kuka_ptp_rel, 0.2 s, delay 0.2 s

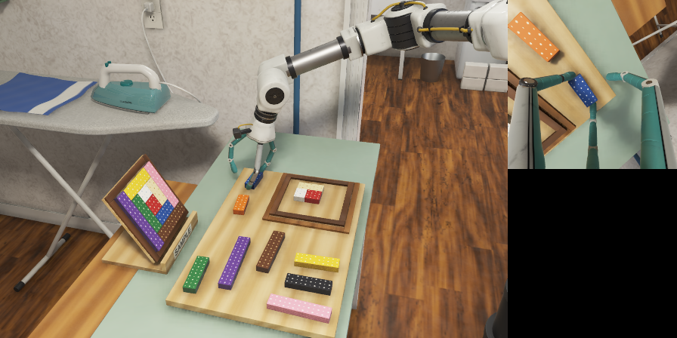R joints 64 63 -82 72 -105 55 -91, 608 -477 41, 28 -8 -96, 21 -97 14, 72, tips 0 -45 199, 33 19 199, -38 24 200. Torso joints 414. Base. Camera 421 666 801, 12 -83 -54, -99 -12 -4

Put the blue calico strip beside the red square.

PTP_REL {A1 0.58, A2 2.39, A3 0.12, A4 4.57, A5 -0.87, A6 1.33, A7 2.32}
GRIP(57.4)
